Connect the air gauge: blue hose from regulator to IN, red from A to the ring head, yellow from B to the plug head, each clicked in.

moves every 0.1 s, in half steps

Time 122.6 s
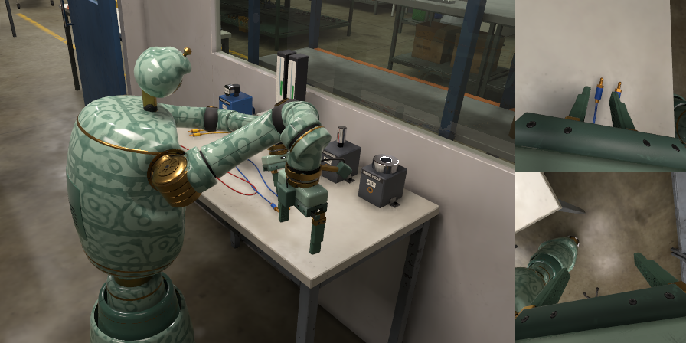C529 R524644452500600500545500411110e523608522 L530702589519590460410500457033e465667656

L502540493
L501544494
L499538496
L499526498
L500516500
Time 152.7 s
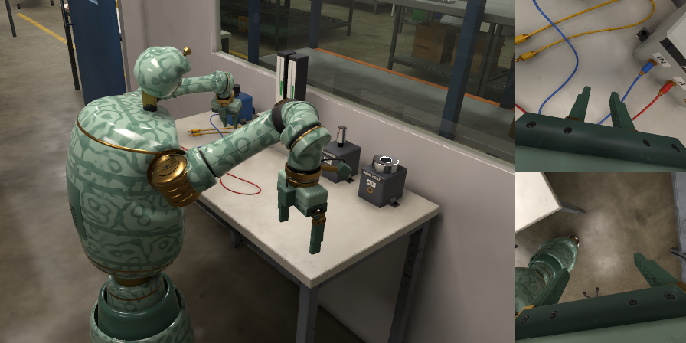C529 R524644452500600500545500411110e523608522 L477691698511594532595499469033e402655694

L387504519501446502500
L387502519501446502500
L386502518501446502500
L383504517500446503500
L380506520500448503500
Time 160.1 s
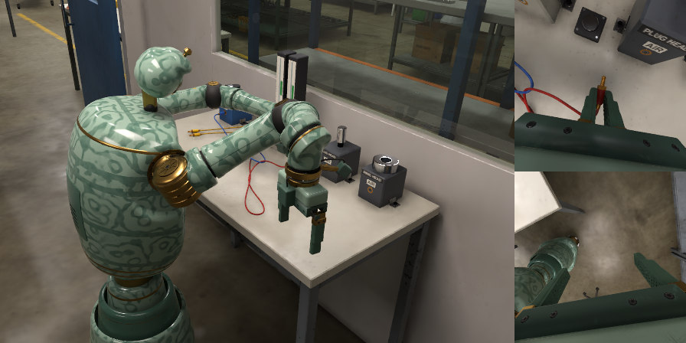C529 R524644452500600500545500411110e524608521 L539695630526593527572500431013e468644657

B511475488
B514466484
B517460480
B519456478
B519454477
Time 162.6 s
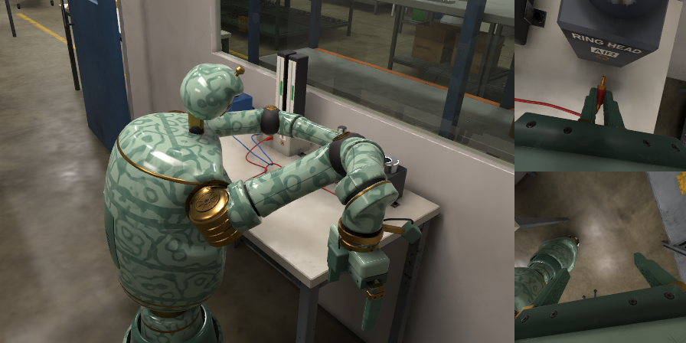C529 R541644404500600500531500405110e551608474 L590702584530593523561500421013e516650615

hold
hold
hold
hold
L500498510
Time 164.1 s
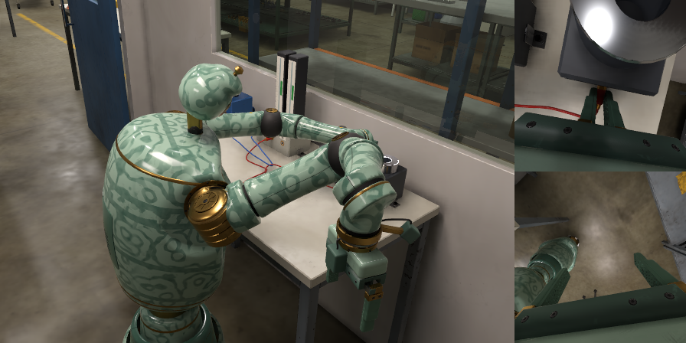C529 R541644404500600500531500405110e551608474 L597702592528593522561500421013e517651612

L521500516
L512500511
L505500506
L498500501
L495500497
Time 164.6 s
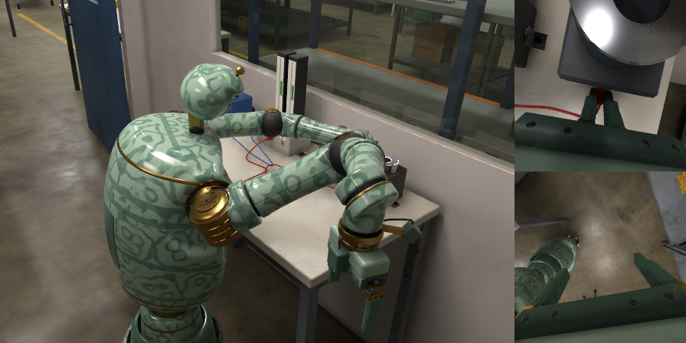C529 R542644404500600500531500405110e551608474 L597702593530593523561500421013e517651613

L493498495502500499500
hold
hold
L496498498498500501521
L500498500
hold
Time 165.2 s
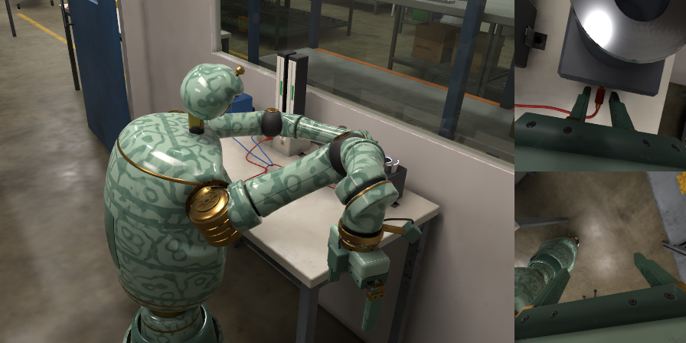C529 R541644404500600500531500405110e551608474 L597702593530593523561500421034e517651613

L499496498
L492480496
L481462495500504500500
L458452505498520501500
L439454521497538505500
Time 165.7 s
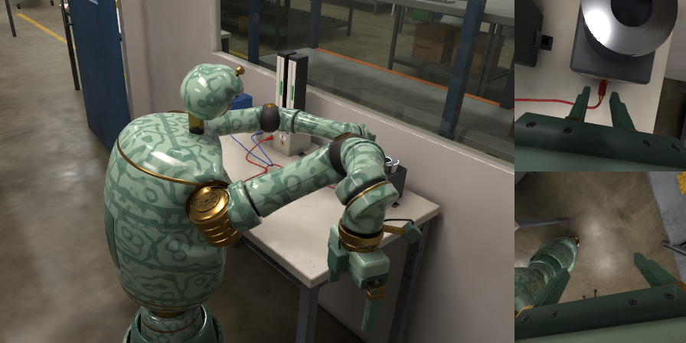C529 R542644404500600500531500405110e551608474 L593695592531593520556500417034e514648619

L431470535496546511500
L427488543494550515500
L431498545494552518500
L432502547497552518500
L434504546498552517500
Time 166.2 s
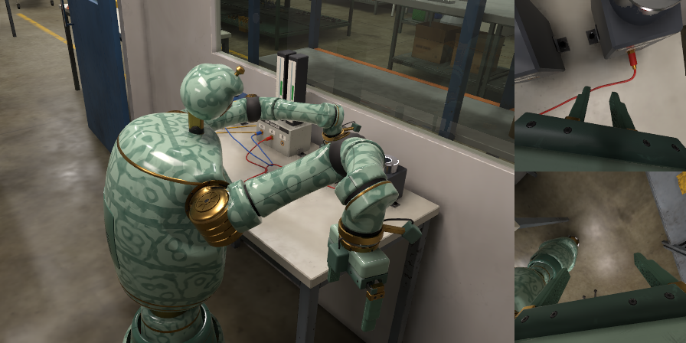C529 R542644404500600500531500405110e551608474 L574691603525597503511500401034e499649640

L436504544500554513500
L438504545501554507500
L440504546501554504500
L441504545500556503500
L441504542500556503500
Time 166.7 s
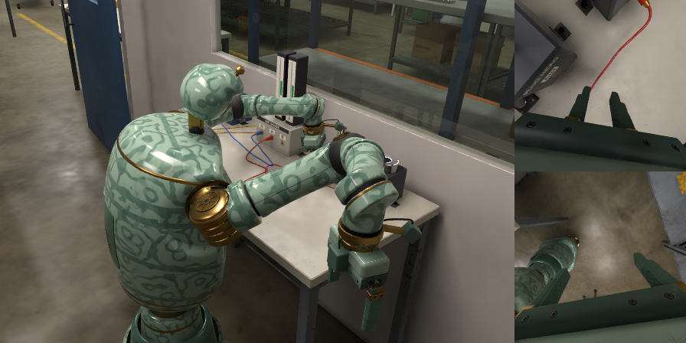C529 R541644404500600500531500405110e551608474 L557692616518598492460500408034e484653652

L441504542501554502500
L441502542500554500500
L444502542500554500500
L444502542501554502500
L444502542501554502500
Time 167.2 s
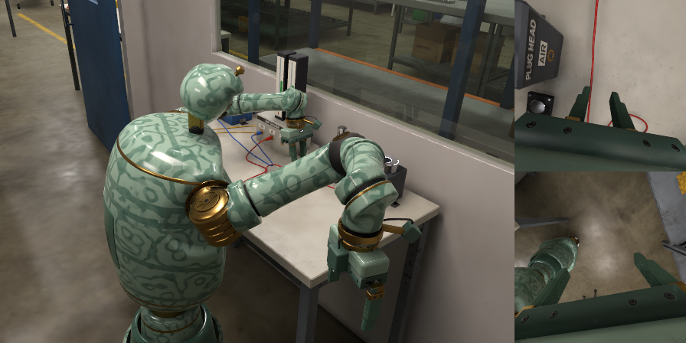C529 R541644404500600500531500405110e551608474 L542693628512598485419501441034e468655659

L445502540500554503500
L443504541500554503500
L444502542500554500500
L444502542500554500500
L444502542500554500500
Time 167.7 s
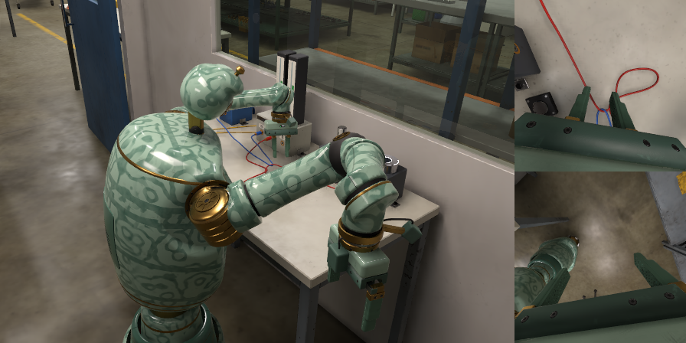C529 R541644404500600500531500405110e551608474 L528694638503598481401500484034e455655662

L444502542501554502500
L444502542501554502500
L443502544500554500500
L441502545500554500500
L441502548501554502500
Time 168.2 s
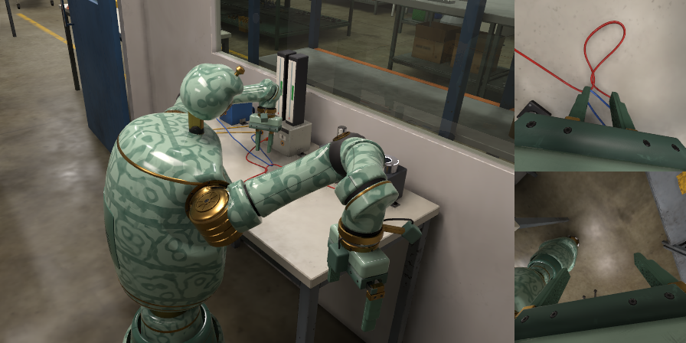C529 R541644404500600500531500405110e551608474 L510695651493598483409501541034e443653663

L441502548501554502500
L440502546497554503500
L438502547494552505500
L436502549493552511500
L434502548491552515500
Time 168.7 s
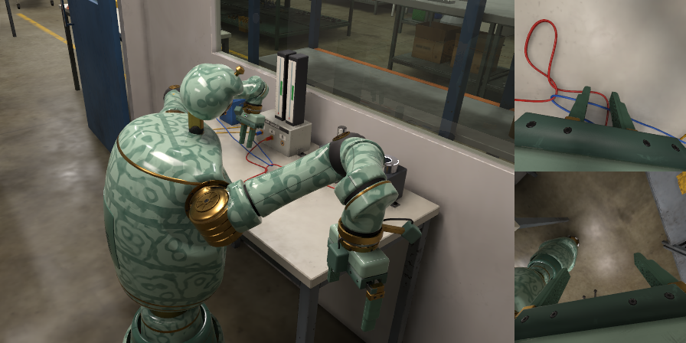C529 R541644404500600500531500405110e551608474 L493696665481597486441500581034e433649662

L432502552491552515500
L429502555494550515500
L429500555497548513500
L435500553499544508500
L450502540499528506500
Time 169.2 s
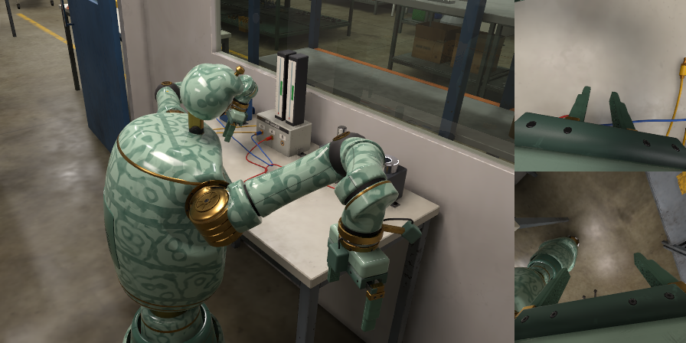C529 R541644404500600500531500405110e551608474 L474696680464593494484500599034e425645661

L467502526500512503500
L484500513500504500500
L495498504
hold
L500500500
hold
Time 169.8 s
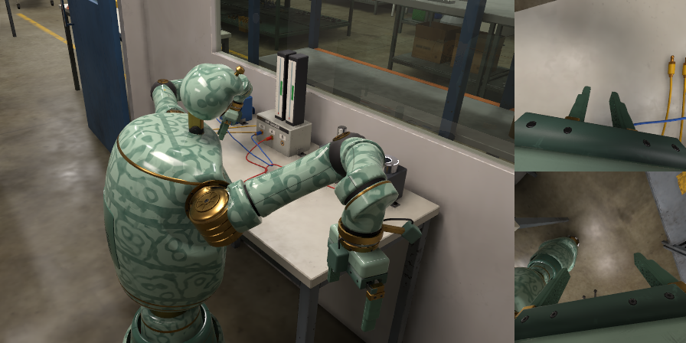C529 R541644404500600500531500405110e551608474 L470696683463593496489500599034e423644660

hold
B498505505
B495516513
B492526521
B489533528
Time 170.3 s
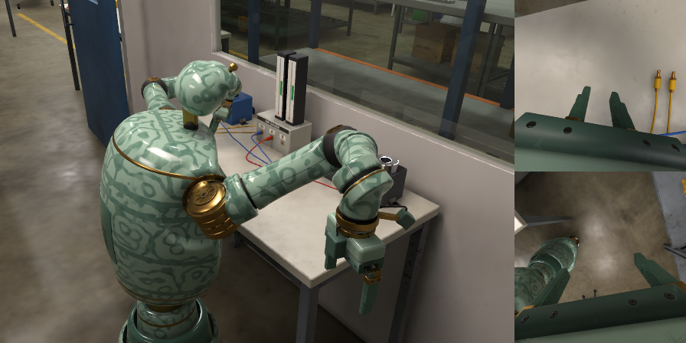C529 R542644417500600500536500407110e549608483 L457696692463593494484500599034e413644665

B487537532
B487537532
B488535530
B490529525
B493520517
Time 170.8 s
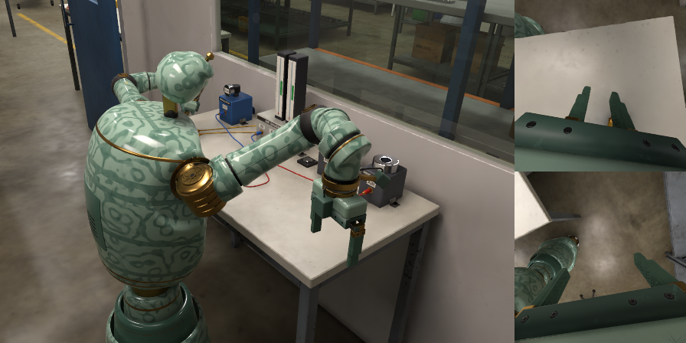C529 R540643444500600500546500411110e540608511 L426697708465593490474501596034e384644676

hold
hold
hold
hold
hold
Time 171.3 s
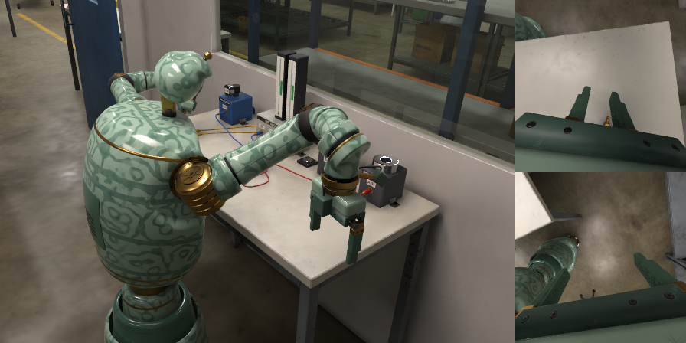C529 R540644445500600500546500411110e538608514 L424697708465593490473500596034e381644677

L513496513
L531492526
L551492544
L562494555e581532524
L561510554501500502500e587518522
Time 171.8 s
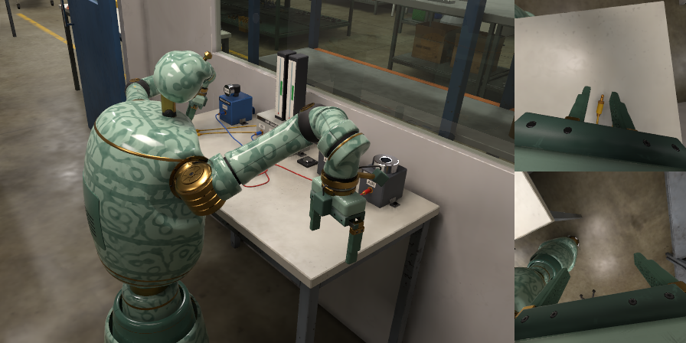C529 R540644445500600500546500411110e538608514 L436695719465593489473501596034e394651682

L551524544e573516513
L527532524e541516506
L506534508e511512501
L498520501e496502498
Le497500500
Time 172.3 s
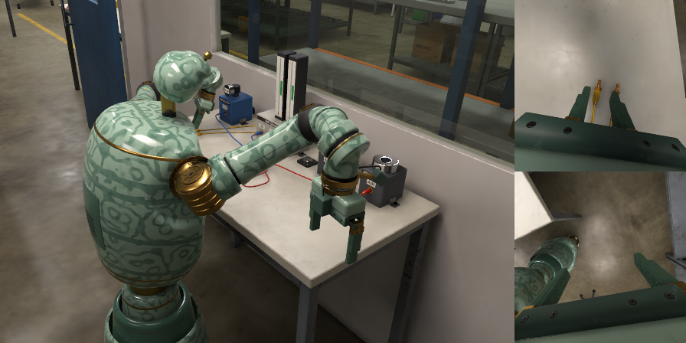C529 R540644444500600500546500411110e538608514 L441703723464593489473500596034e404654684

L500500500
hold
L499502498500500500496
L503518497
L509536495
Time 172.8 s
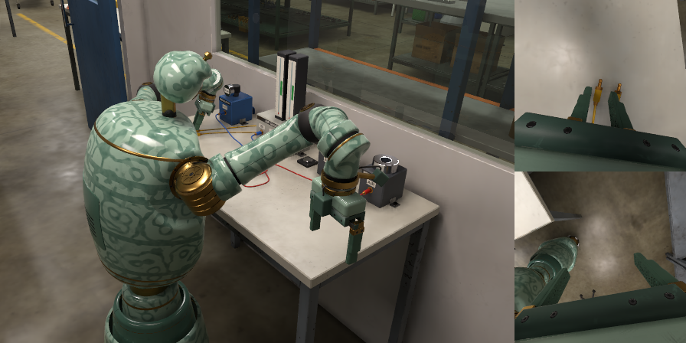C529 R540644444500600500546500411110e538608514 L442706723464593490473500596030e405655684

L507542497502500499500
L502538499
L500526500
L500516500
hold
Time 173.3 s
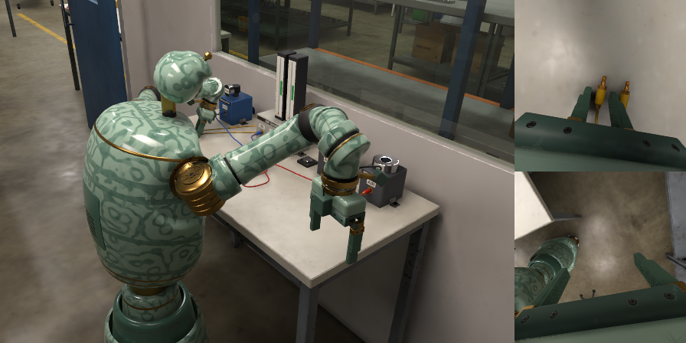C529 R540644444500600500546500411110e538608514 L443713723464593490473500596029e405658683

hold
hold
L499502498500500500470
hold
hold
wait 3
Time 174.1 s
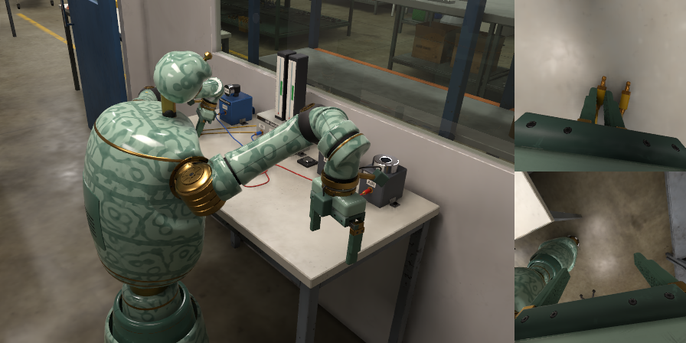C529 R540644444500600500546500411110e538608514 L443713722464593490473500596013e405658683

L500480500500498500500
L502456496500494500500
L510442490503476497500
L519440482504458492500
L528450475504450489500
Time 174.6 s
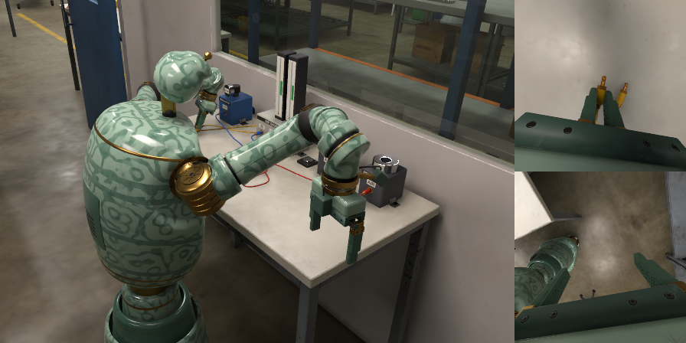C529 R540644444500600500546500411110e538608514 L445702720470594486456499590012e405653684

L536464468507448487500
L542478466510448487500
L544486465511448488500
L542494463508446491500
L542498463505446493500
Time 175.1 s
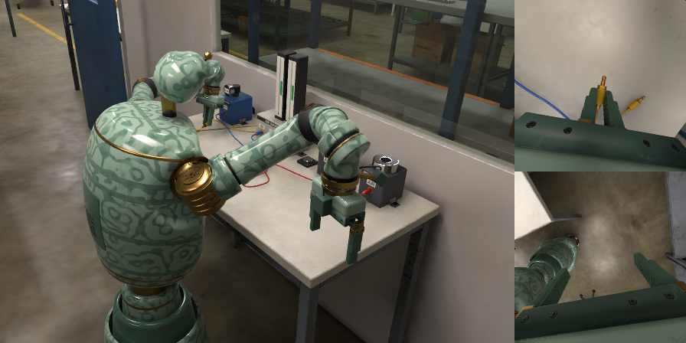C529 R540644444500600500546500411110e538608514 L455696712486598484421499561012e401650684

L541500465503446497500
L540498463500444500500
L540498463500444500500
L539500466500446500500
L539500466499446498500
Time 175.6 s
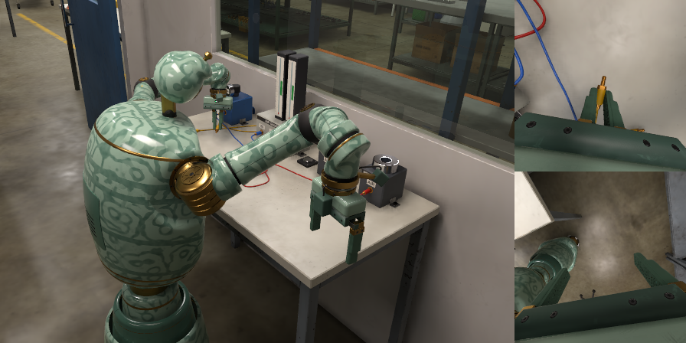C529 R540644444500600500546500411110e538608514 L468696701498598481400499507012e402650684

L538500467499446498500
L536500468500446500500
L538500467500444500500
L538498467500444500500
L536498468500446500500
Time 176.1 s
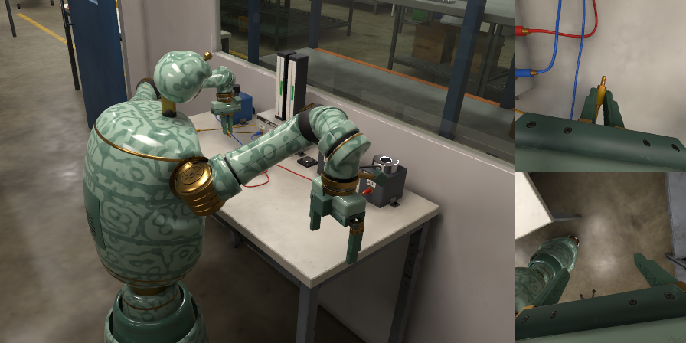C529 R540644444500600500546500411110e538608514 L479697692508598483411499455012e404650684

L536500468502446499500
L536500468502446499500
L536498468499446498500
L536498468499446498500e520494502
L537500470500444500500e524494501
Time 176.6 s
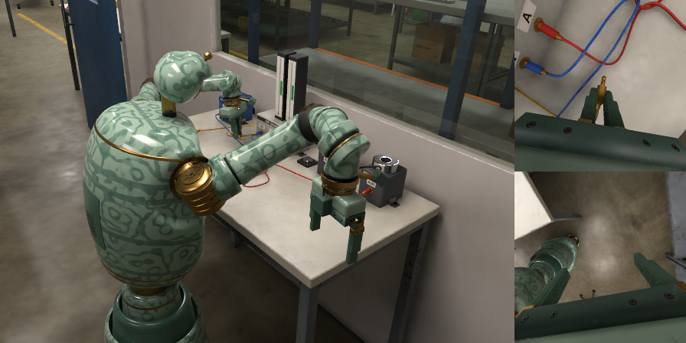C529 R540644444500600500546500411110e538608514 L489697683516598490446500416012e409650684

L537500470500444500500e527496501
L538500467500446500500
L539498466499446498500
L539498466499446496500
L540500467501446492500
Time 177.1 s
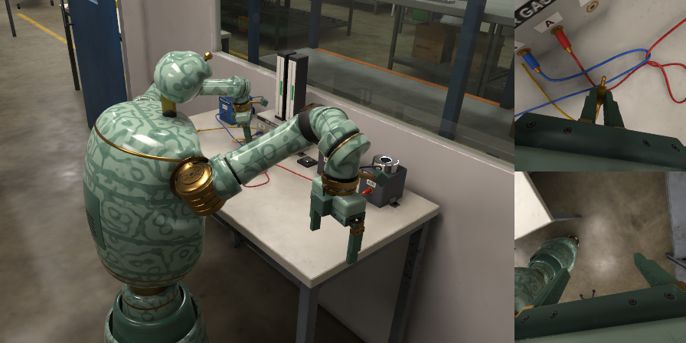C529 R540644444500600500546500411110e538608514 L500697675520598499496500400012e418649685

L543500468502446486500
L546502471502448483500
L550506475503448482500
L555508482505450483500
L551512493506454488500
